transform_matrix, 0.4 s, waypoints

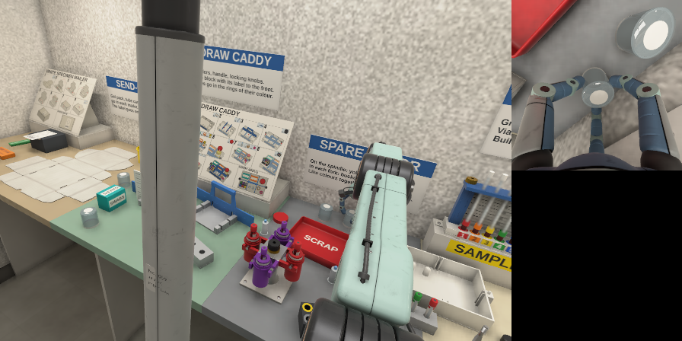R 723 77 895, 9 12 -99, 94 30 13, 43, tips 0 -29 147, 26 15 147, -26 14 147. Base. Camera -225 36 1474, 81 38 -44, 46 -88 8
matrix: -0.316 0.944 0.095 0.723 0.945 0.304 0.119 0.077 0.084 0.127 -0.988 0.895; gripper: 0.043; thumb: 0.000 -0.029 0.147; index: 0.026 0.015 0.147; middle: -0.026 0.014 0.147
base: 0.000 0.000 0.000

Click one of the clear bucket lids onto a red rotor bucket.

matrix: -0.314 0.943 0.110 0.723 0.946 0.301 0.120 0.077 0.080 0.142 -0.987 0.895; gripper: 0.026; thumb: 0.000 -0.008 0.137; index: 0.001 0.000 0.133; middle: 0.000 0.000 0.132
